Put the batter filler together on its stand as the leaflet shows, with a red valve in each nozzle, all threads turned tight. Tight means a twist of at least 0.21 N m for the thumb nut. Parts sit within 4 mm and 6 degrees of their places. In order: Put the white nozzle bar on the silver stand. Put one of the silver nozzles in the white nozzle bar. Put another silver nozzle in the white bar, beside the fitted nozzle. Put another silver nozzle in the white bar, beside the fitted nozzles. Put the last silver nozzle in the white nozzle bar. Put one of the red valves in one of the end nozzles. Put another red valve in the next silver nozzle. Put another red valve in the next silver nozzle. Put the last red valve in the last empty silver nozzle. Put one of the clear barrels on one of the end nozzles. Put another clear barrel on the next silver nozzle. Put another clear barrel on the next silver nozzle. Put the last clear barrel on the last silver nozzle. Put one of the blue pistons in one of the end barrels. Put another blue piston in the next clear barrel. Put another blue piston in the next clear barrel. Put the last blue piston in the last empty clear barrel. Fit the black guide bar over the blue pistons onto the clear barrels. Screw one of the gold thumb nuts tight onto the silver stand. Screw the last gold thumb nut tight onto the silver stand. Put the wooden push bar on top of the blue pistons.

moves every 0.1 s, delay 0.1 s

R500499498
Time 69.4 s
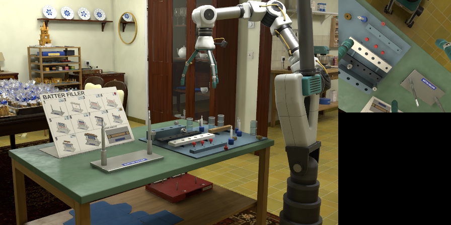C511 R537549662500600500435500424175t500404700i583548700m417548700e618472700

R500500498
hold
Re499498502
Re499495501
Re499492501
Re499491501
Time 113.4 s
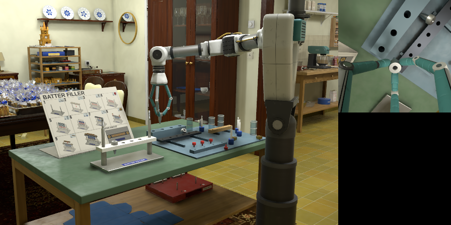C511 R486591707502600499575498434021t500484699i515509699m485509699e575508704

R470490427499497500500
R470491427499497499500
R470491426
R470491426499498499500
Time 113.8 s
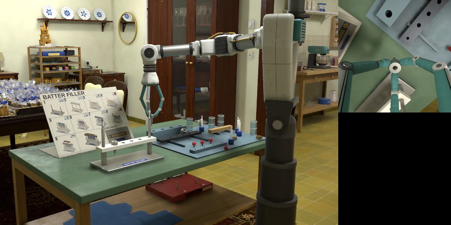C511 R476589685503600498577497437021t500484699i515509699m485509699e564508699

R470491426499498500500
R470491427499497500500t500509498i485493495m513491495
R470491427499497500500
R470491427499497500500
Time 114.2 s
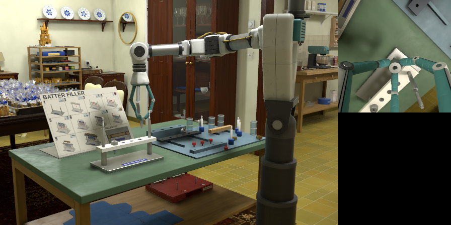C511 R467587662503600497579496439021t500484699i515509699m485509699e551508690

R470491427
R471492428499498500500
R473496432500497500500
R476503439
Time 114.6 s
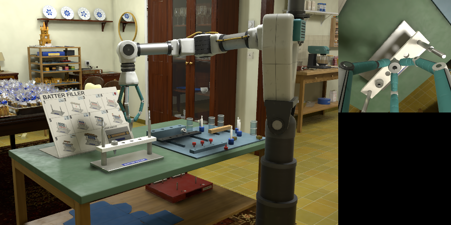C511 R457584640504600496580495441021t500483699i515509699m484508699e538508677

R483513458
R491520476t500510497i487492495m514493495
R498517491
hold
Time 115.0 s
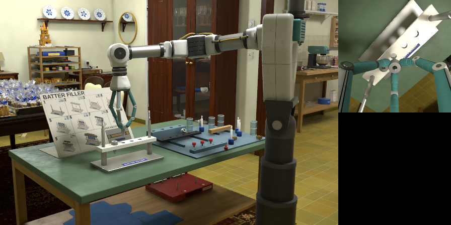C511 R451589627504600497581495442021t500484699i515508699m485509699e530509665

hold
R501500499
hold
hold
hold
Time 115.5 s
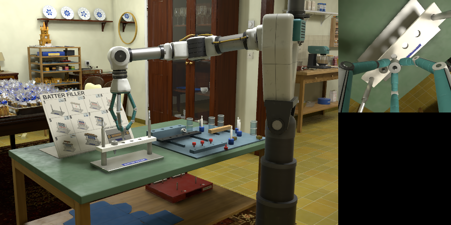C511 R452590627504600497582495442021t500484699i515508699m485509699e530511665

hold
R500499499
R500500499
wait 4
R502500499500500501500
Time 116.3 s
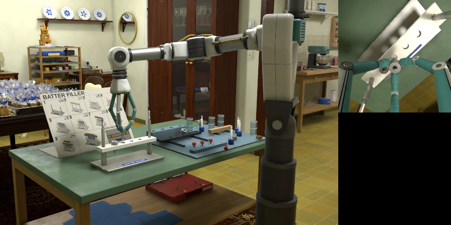C511 R451591627504600497582495442021t500484699i515508699m485509699e530511665

R502502498501500502500
R502504499
R502507498
R501511499
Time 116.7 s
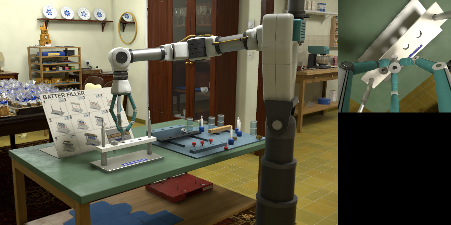C511 R452592627502600497582497442021t500484699i515508699m485509699e531511666

R501515498
R501520498
R501523498
R501522499
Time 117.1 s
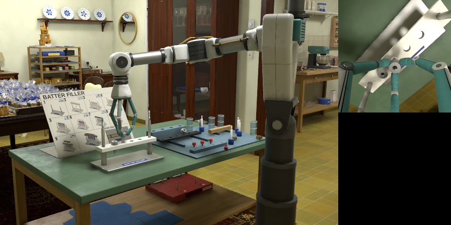C511 R452597627502600497582497442021t500484699i515508699m485509699e531513665

R501517499
hold
R501504499
hold
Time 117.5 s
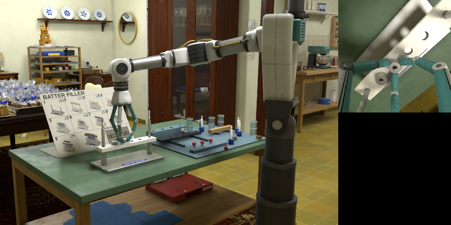C511 R452603627502600497582497442021t500484699i515508699m485509699e531516664

hold
hold
Rt500507498i489495496m510494496
Rt500502499i496498499m503498499
Rt500499500i501500500m499500500
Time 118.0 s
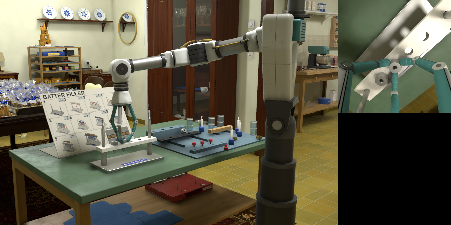C511 R452603627502600497582497442022t500483699i515509699m485509699e531517664

Rt500499500i501500500m499501500
Rt500498500i502501500m499501500
Rt500498500i502501500m498501500
Rt500494500i504503500m496503500
Rm496502500
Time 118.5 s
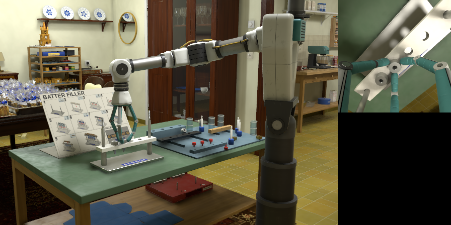C511 R452603627502600497582497442027t500481699i518510700m482510699e531517664

Ri503502500
hold
R500498498
R500491498
R499482501
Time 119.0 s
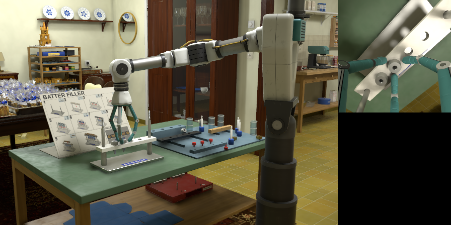C511 R452603627502600497582497442036t500475699i522512700m479512699e531517664

R493478514500499501500
R487479530500498501500
R491484545500497500500
R501489553500496500500
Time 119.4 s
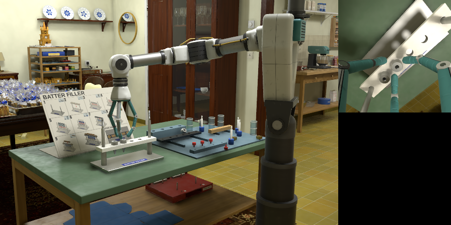C511 R450598630502600497582497443036t500475699i522512700m479512699e531514665

R518494558501496500500
R531496561501496501500
R541498562501496500500
R545500562500496500500
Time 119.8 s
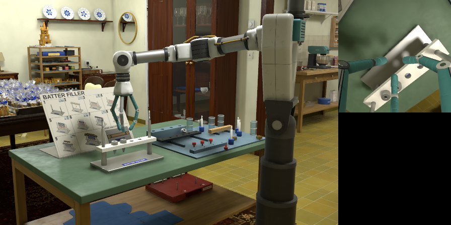C511 R453595648502600498584498446036t500475699i522512700m479512699e537512674

R547501561500496500500
R547501561500495500500
R547501561500495500500
R547501561501495500500
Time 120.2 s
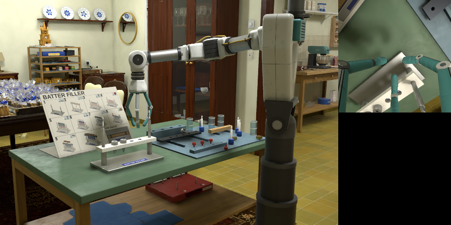C511 R467596668501600498587498450036t500475699i522512700m479512699e552512690

R547501562501496500500
R546500562501496500500
R546500562500496499500
R546500562500496499500
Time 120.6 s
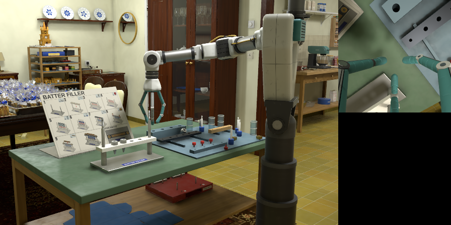C511 R481596688501600499589499455036t500475699i522512700m479512699e569511701

R547500561500496500500
R547500561500495500500e545495516
R547500561501495500500e542494514
R547500562501495500500e540495511
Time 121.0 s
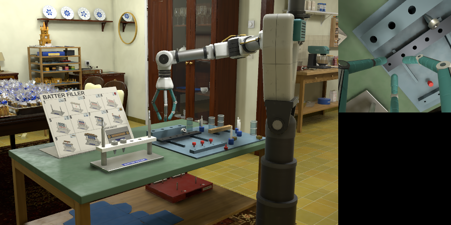C511 R496597708501600498591499459036t500475699i522512700m479512699e584510707

R547501562501496500500e537496509
R547500562501496500500
R547500561501496500500
R547500562501496500500
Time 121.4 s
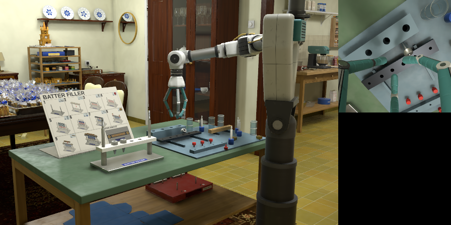C511 R510598728501600499593499464036t500475699i522512700m479512699e596508711

R547500562500496500500
R547500562500496500500
R547500561501495500500
R546501561501495501500
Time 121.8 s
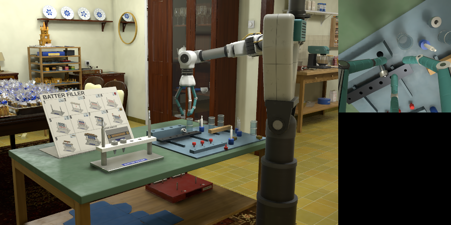C511 R525598748501600499595499468036t500475699i522512700m479512699e604508712

R543505557501495501500
R538510550
R527518534501497500500
R515522518
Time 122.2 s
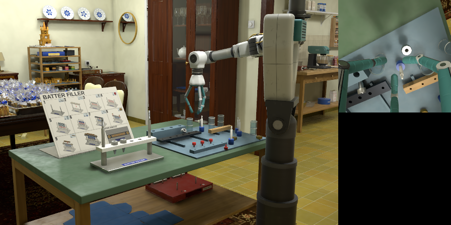C511 R538600767500600499596500473036t500475699i522512700m479512699e607509712

R506518505
hold
hold
hold
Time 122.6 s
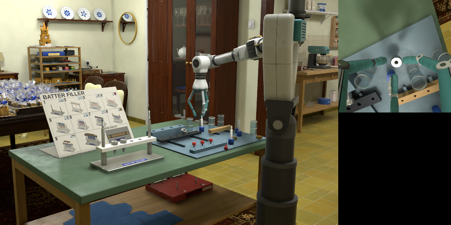C511 R542606772500600499597499474036t500475699i522512700m479512699e605511711

hold
hold
R502505498
R504511498
R504517498
